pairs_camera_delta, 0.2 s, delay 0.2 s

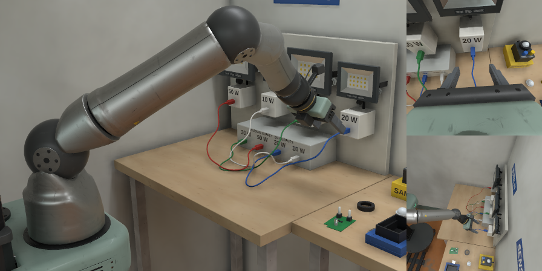R 331 -25 1367, 63 48 62, 62 18 -77, 70. Base. Camera 573, -4 -95 -30

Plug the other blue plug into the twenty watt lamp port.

position x=-48 y=-4 z=-77 rotation rx=-0.1 ry=-0.1 rz=+0.3 | base forward=+0 left=+0 turn_left=+0.0
